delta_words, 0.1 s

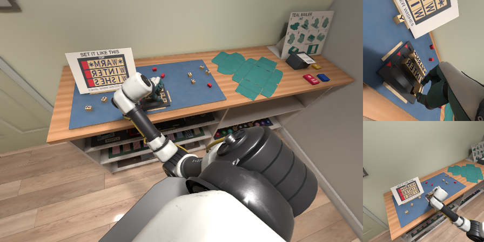R -66 507 473, 48 86 15, -29 0 96, 9, tips 15 30 124, 16 62 125, 7 45 63, -10 42 56, -22 42 51. Base. Head -47 52. Camera 567, 6 83 56, 100 -7 0

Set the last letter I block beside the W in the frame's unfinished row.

R left 1 down 12 away 1 close 9t502516495i503483494m500500500r500500500l501500500 B500500500
